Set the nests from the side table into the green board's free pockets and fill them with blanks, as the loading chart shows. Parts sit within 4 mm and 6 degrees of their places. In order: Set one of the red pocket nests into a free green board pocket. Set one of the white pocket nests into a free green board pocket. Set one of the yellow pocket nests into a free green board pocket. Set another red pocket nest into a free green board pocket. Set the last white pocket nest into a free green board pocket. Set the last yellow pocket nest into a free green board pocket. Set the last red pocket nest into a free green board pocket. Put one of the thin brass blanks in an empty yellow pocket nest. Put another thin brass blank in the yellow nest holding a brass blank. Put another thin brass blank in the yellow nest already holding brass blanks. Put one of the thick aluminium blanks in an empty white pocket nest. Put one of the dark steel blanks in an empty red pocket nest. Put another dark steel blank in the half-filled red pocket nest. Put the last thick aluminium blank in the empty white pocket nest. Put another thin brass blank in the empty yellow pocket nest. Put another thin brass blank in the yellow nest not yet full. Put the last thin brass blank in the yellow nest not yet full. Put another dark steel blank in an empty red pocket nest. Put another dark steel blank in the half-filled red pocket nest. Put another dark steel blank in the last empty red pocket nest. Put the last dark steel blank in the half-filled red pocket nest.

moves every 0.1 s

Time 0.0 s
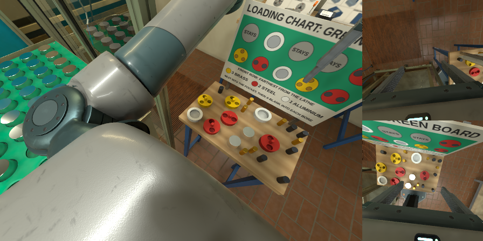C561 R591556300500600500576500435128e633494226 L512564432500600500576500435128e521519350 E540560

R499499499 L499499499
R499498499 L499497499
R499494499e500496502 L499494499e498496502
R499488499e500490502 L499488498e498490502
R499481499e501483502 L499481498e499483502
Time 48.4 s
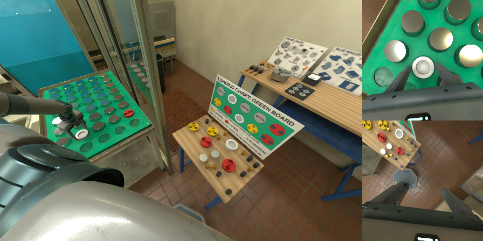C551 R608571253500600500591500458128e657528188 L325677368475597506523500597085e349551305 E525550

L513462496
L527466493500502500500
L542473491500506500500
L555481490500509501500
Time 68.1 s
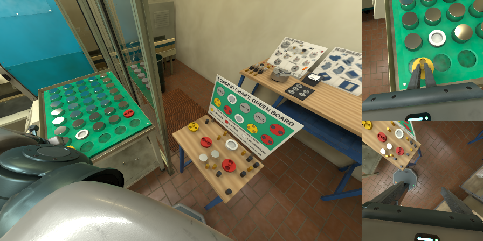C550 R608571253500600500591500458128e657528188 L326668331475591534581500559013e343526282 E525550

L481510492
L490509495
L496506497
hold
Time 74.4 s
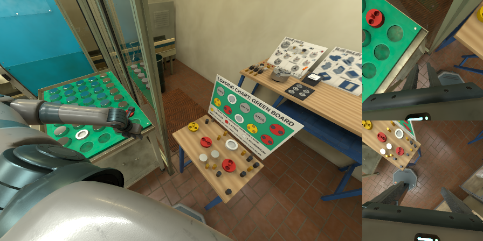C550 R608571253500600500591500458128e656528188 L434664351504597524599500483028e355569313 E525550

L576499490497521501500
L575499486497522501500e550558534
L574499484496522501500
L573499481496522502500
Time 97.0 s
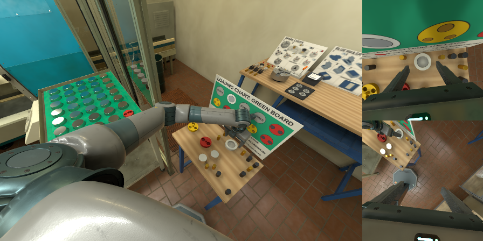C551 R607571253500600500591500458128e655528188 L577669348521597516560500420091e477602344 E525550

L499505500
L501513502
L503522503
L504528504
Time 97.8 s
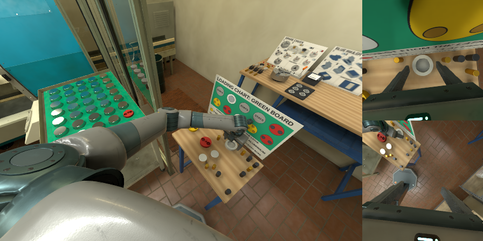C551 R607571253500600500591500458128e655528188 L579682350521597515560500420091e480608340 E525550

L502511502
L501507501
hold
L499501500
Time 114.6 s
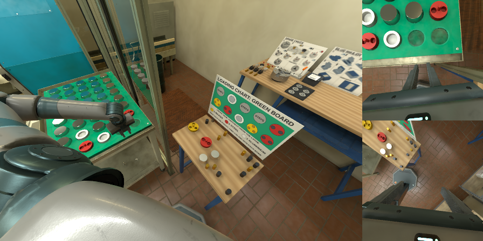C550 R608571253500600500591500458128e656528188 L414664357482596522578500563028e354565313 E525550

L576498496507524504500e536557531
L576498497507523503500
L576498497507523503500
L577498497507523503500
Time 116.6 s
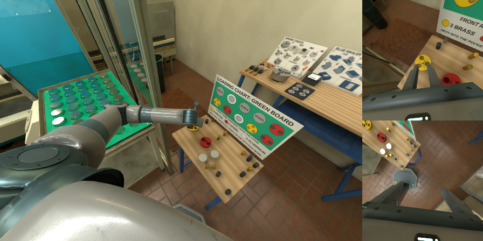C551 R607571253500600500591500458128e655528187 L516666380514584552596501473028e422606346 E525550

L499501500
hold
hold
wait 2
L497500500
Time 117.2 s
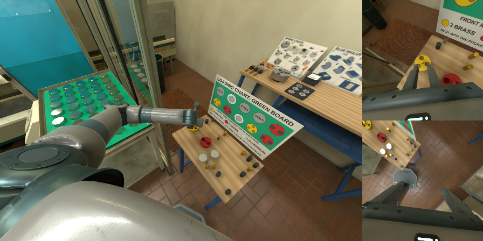C551 R607571253500600500591500458128e656528187 L517667380515584552596500473028e422606346 E525550

hold
hold
hold
hold
L500505502
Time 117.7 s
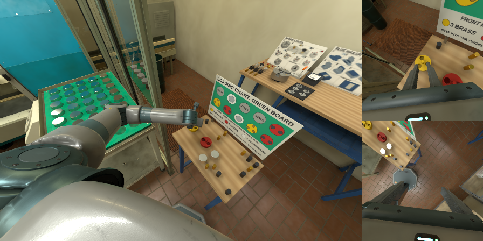C551 R607571253500600500591500458128e656528187 L516667380515584552596500473028e422606346 E525550

L501511506
L502519511
L503523515
L503525516
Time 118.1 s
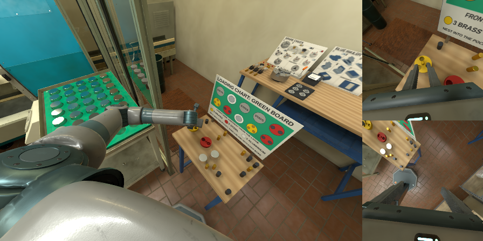C551 R607571253500600500591500458128e656528187 L517673383514584552596500473028e423608345 E525550

L503525516
L502521513
L501516509
L501510506
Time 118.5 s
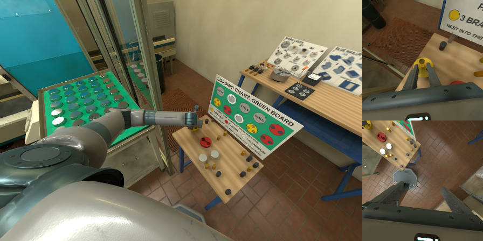C551 R607571253500600500591500458128e656528187 L518680388514584552596500473028e425610344 E525550

L500506504
hold
hold
hold
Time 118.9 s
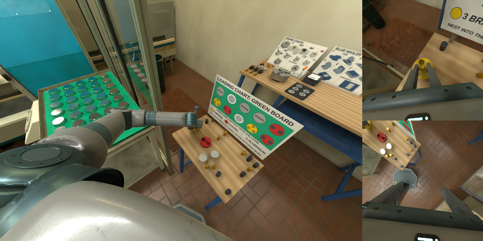C551 R607571253500600500591500458128e656528187 L519682389515584552596500473028e425611343 E525550

L499499499500500499472
hold
hold
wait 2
L499495499
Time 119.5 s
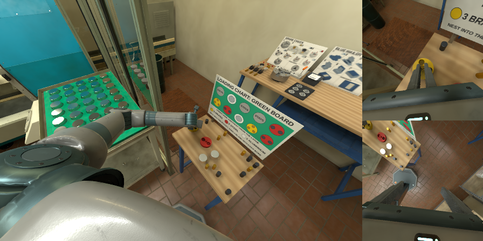C551 R607571253500600500591500458128e656528187 L519682389515584552596500473013e425611343 E525550

L498489498e501494505
L498480496e499490507
L497473494
L497468493
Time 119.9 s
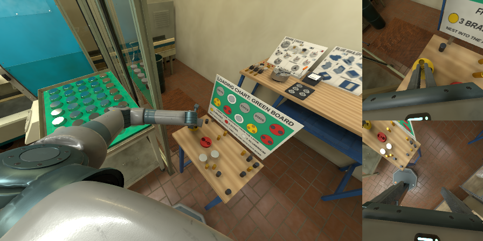C551 R607571253500600500591500458128e656528187 L518677388515584552596500473013e424608345 E525550

L497467493
L497471495
L498478496
L498486497
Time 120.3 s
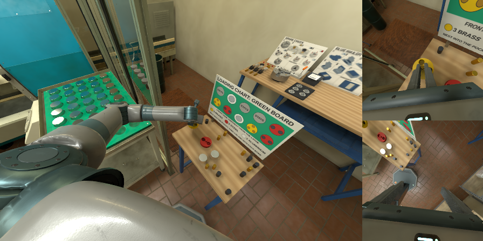C551 R607571253500600500591500458128e656528187 L518668387515584552596500473013e423605346 E525550

hold
hold
hold
hold
L498495499
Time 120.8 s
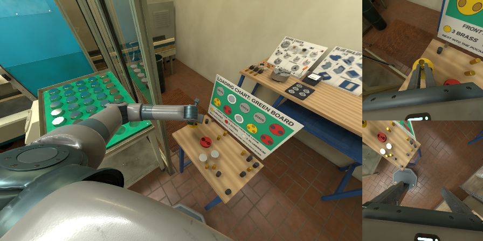C551 R607571253500600500591500458128e656528187 L518666386515584552596500473013e423605347 E525550

L497490498
L491484493500499500500
L483480486
L469481477500496500500e477492498
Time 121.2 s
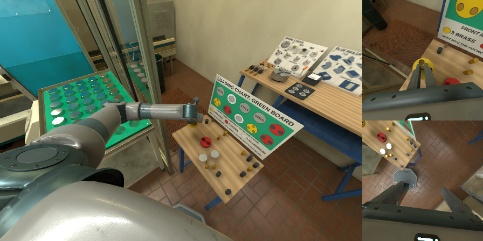C551 R607571253500600500591500458128e655528187 L516662384515584552596500473013e421603347 E525550

L457485469500494500500e468494494
L447491463500492500500e462497489
L441495461500490500500e459499485
L437498461500489501500
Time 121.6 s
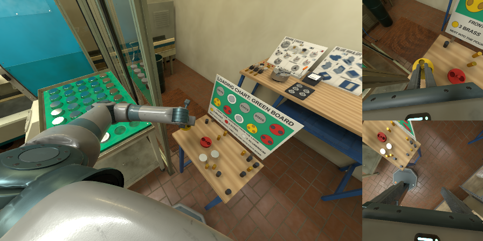C551 R607571253500600500591500458128e656528187 L501658374511584554598499480013e409602344 E525550

L435499464500489501500
L432500469500488501500
L429500474500488500500
L427500482500488500500e445479476
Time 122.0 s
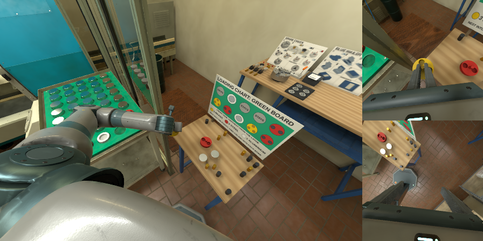C551 R607571253500600500591500458128e656528187 L480658364504584555600500493013e393601337 E525550

L425500490500488500500e444471475
L425500498500488500500e445465474
L426500504500487500500e447461474
L426499508500487500500
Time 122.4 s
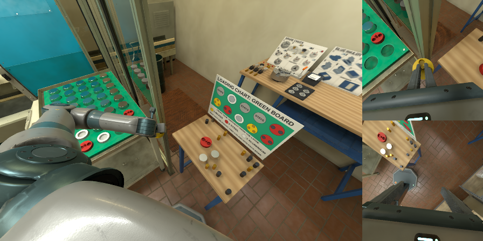C551 R608571253500600500591500458128e656528188 L460659362498584555600500505013e375590328 E525550

L427498512500488501500
L427498514500488501500
L427498516500488500500
L427499516500488500500
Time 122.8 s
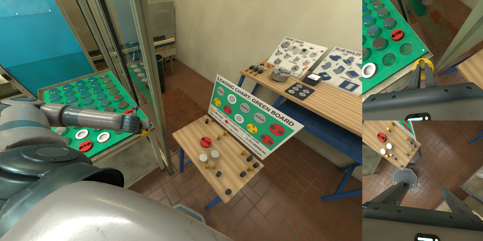C551 R608571253500600500591500458128e656528188 L433659367489584553598500520013e361576320 E525550

L428498517500488500500
L428498518500489500500
L429499519500489500500
L430501519500490500500
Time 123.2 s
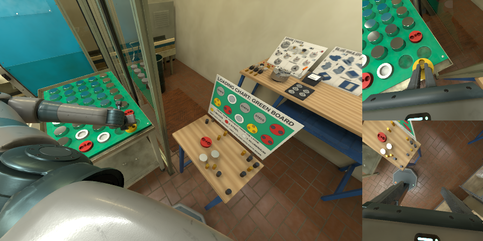C550 R608571253500600500591500458128e656528188 L410659373482584551595500533013e353562312 E525550

L433503518500490500500
L442508516500493501500
L453514513500495501500
L469521509
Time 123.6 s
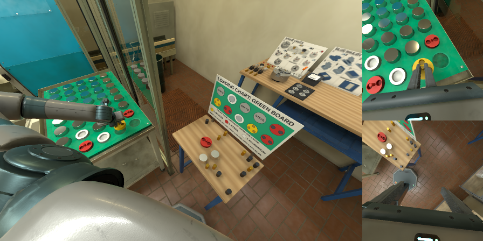C550 R608571253500600500591500458128e656528188 L391661379478584549591500541013e350554307 E525550

L482526505
L492524501
L497519500
L499510499
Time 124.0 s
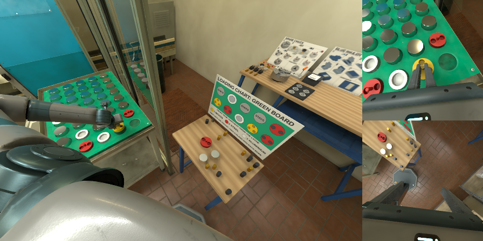C551 R608571253500600500591500458128e656528188 L386669380477584549591501542013e350557308 E525550

hold
hold
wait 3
L501499499
L502499498
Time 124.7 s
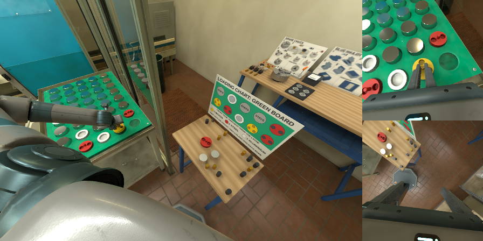C551 R608571253500600500591500458128e656528188 L386671380477584549591501542013e351558309 E525550

hold
hold
hold
hold
L499501499
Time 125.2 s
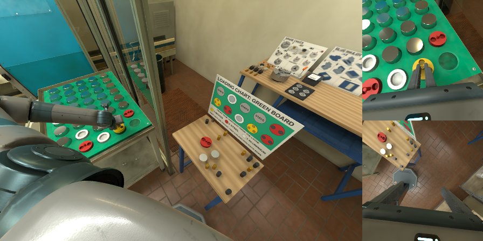C551 R608571253500600500591500458128e656528188 L387671380477584549591501542013e351559309 E525550

L499504499
L499506499
L499506499
L499505500
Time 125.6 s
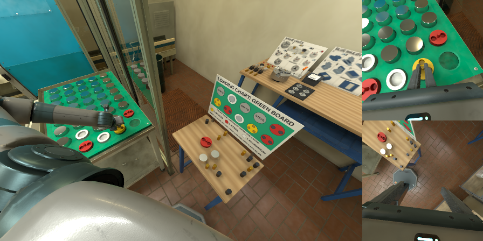C551 R608571253500600500591500458128e656528188 L386673380477584549591501542013e351560309 E525550

L499504500
L500504499501500499500
L500505499
L500505499
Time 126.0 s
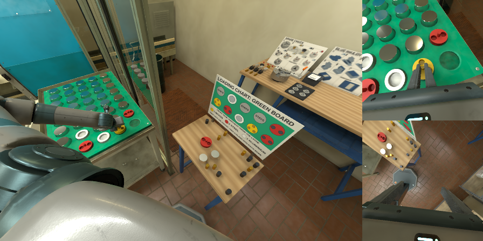C551 R608571253500600500591500458128e656528188 L386675380477584550591500542013e351561309 E525550

L500506499500500500500
L500506499
L500507499500499500500
L500504499500492500500
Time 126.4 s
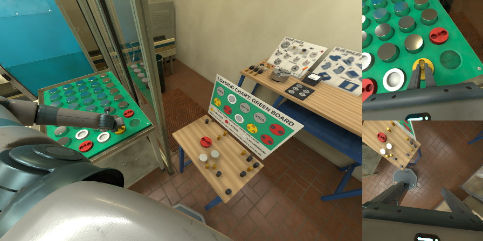C550 R608571253500600500591500458128e656528188 L386677380477584550591500542013e352562310 E525550

L499501498500485500500
L499501498500482500500
L500501498500485500500
L500501499500494500500
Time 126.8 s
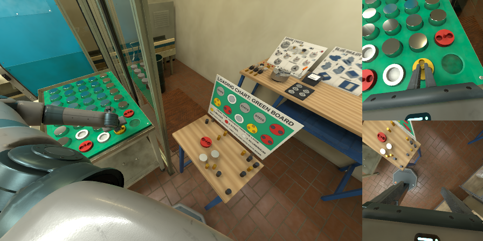C550 R608571253500600500591500458128e656528188 L386677380469584546583500556013e353566312 E525550

L500501499500501500500
L500501499500504499500
hold
hold
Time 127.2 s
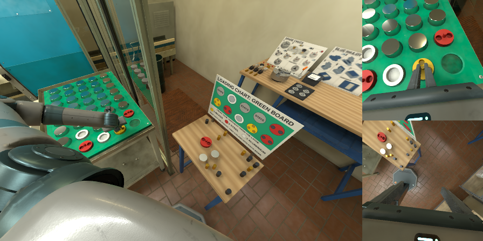C550 R608571253500600500591500458128e656528188 L386677380470584546584500555013e353566312 E525550

L500501499500501500500
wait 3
L499501499500500500514
L499501499500500500509
hold
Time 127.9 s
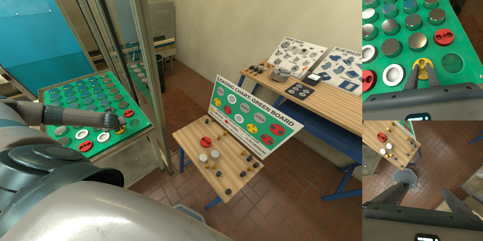C550 R608571253500600500591500458128e656528188 L386677380470584546584500554022e353566312 E525550

L500499499
L500496499
L500492499
L500484499
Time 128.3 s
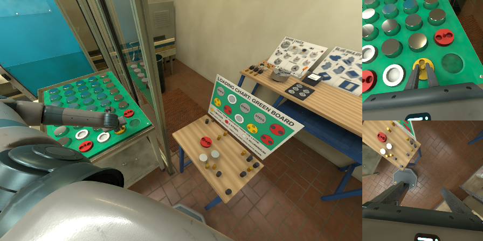C551 R608571253500600500591500458128e656528188 L386677380470584546584500554022e353566311 E525550

L501474499
L505468497
L513468493499501499500
L525473488499503499500
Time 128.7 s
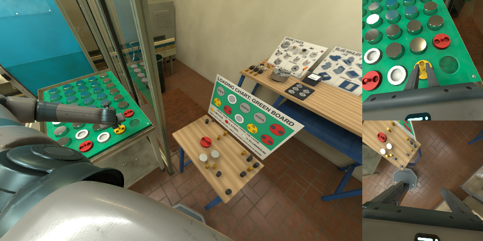C551 R608571253500600500591500458128e656528188 L387669380470584546584500554022e352561310 E525550

L540479483498505499500
L553486479498508499500
L562492476497510499500e511520514
L567497474497512498506
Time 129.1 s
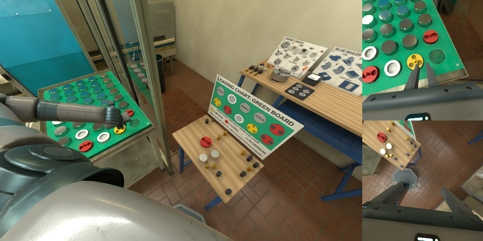C550 R608571253500600500591500458128e656528188 L402663374475585546588500548022e353563312 E525550

L569498474497513498500
L570500474496513498500
L571500474496514498500
L572500475496514498500
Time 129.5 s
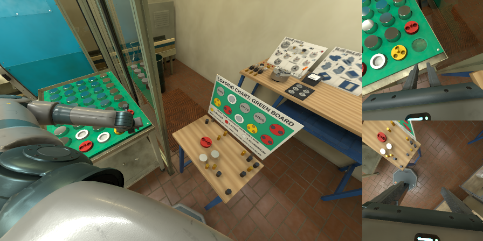C550 R608571253500600500591500458128e656528188 L425663366483587546594500535028e359573318 E525550

L572499476496515499500e535540527
L572499477495515499500e540539529
L573499479495515499500e545538530
L574500481495515499500
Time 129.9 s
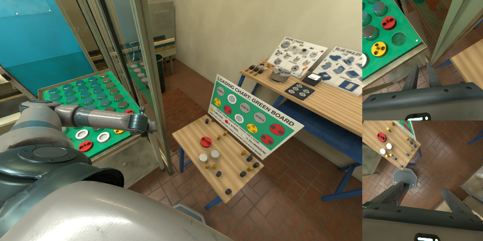C550 R608571253500600500591500458128e656528188 L445663359491590544598500521028e371586327 E525550

L574500484495515499500
L574500487495516500500
L574499489495516500500e560528528
L575499491495516500500e563524527
